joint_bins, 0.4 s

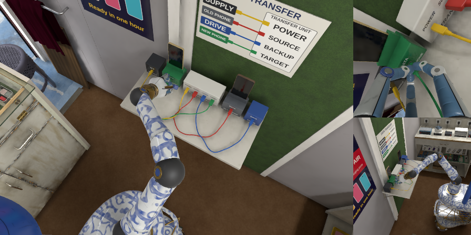R joints 22 41 69 94 88 -54 81, 683 181 46, 77 -4 -63, -63 1 -78, 2, tips 0 -3 142, 10 3 145, -12 3 146. Torso joints 339. Base. Camera 127 -157 1089, 37 19 -91, 48 -88 1

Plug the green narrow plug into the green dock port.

127 129 127 126 128 128 126 0 128 128 128 128 128 128 128 128 128 128 128 128 128
